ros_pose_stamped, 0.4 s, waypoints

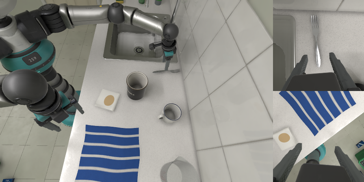R 454 -26 226, 0 0 -100, 0 -100 0, 80. L 469 532 86, 9 13 -99, 79 -61 -1, 52. Camera 687 26 698, -29 37 -88, 69 72 7
right_pose: {position: {x: 0.4540, y: -0.0256, z: 0.2256}, orientation: {x: -1.000, y: 0.000, z: 0.000, w: 0.000}}
right_gripper: {position: 0.0800}
left_pose: {position: {x: 0.4687, y: 0.5324, z: 0.0859}, orientation: {x: -0.894, y: -0.441, z: -0.069, w: 0.041}}
left_gripper: {position: 0.0523}

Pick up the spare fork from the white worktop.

right_pose: {position: {x: 0.4539, y: -0.0254, z: 0.2255}, orientation: {x: -1.000, y: 0.000, z: 0.000, w: 0.000}}
left_pose: {position: {x: 0.4821, y: 0.5573, z: 0.0187}, orientation: {x: -0.891, y: -0.436, z: -0.112, w: 0.065}}
left_gripper: {position: 0.0320}
